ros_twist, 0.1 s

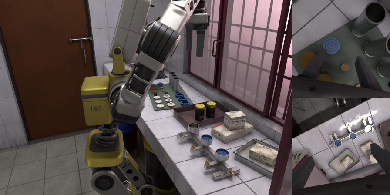R 303 -157 1324, 0 0 -100, 0 100 0, 110. L 344 758 920, 33 33 -88, 72 -70 1, 57. Base. Camera 40 -963 1506, 10 91 -40, 99 -12 -4

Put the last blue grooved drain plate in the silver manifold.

right_twist: {linear: {x: 0.000, y: 0.000, z: 0.000}, angular: {x: 0.00, y: 0.00, z: 0.00}}
right_gripper: {position: 0.110}
left_twist: {linear: {x: -0.006, y: 0.070, z: -0.063}, angular: {x: 0.00, y: 0.00, z: 0.00}}
left_gripper: {position: 0.057}
cmd_vel: {linear: {x: 0.000, y: 0.000}, angular: {z: 0.00}}
